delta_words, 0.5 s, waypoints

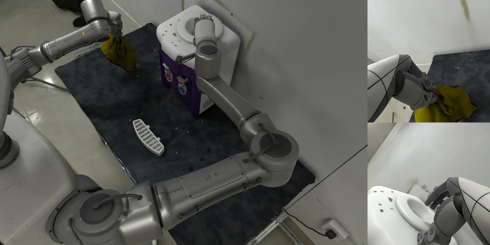R 62 692 786, 1 79 62, 1 -62 79, 56, tips 12 10 134, 24 83 135, 6 83 135, -11 85 132. L -278 849 957, 0 100 0, -16 0 -99, 2, tips 17 -39 135, 26 -53 135, 8 -61 137, -12 -52 131. Base. Camera 1088, 1 85 52, 100 -1 0

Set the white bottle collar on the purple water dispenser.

R up 34 near 52 tipaway 0 close 7t501508501i500500500m500500500r500499500 L right 0 tipaway 0 close 2t505463482i493522489m497515493r500501500 B500500500
